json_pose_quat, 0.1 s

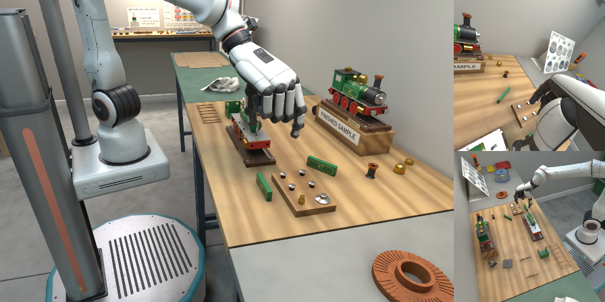R 370 -408 983, 10 2 -99, 41 -91 2, 64, tips 21 8 176, 21 125 178, 9 62 105, -14 57 94, -30 56 85. Base. Camera -11 -928 1260, 39 78 -48, 90 -44 1
{"arm": {"position": [0.370, -0.408, 0.983], "rotation": [0.001, 0.976, 0.211, 0.052], "gripper": 0.064, "thumb": [0.021, 0.008, 0.176], "index": [0.021, 0.125, 0.178], "middle": [0.009, 0.062, 0.105], "ring": [-0.014, 0.057, 0.094], "little": [-0.030, 0.056, 0.085]}, "base": [0.000, 0.000, 0.000]}

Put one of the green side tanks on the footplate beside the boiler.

{"arm": {"position": [0.355, -0.425, 0.966], "rotation": [0.001, 0.990, 0.134, 0.038], "thumb": [0.022, 0.008, 0.177], "middle": [0.008, 0.062, 0.105], "little": [-0.030, 0.056, 0.084]}}
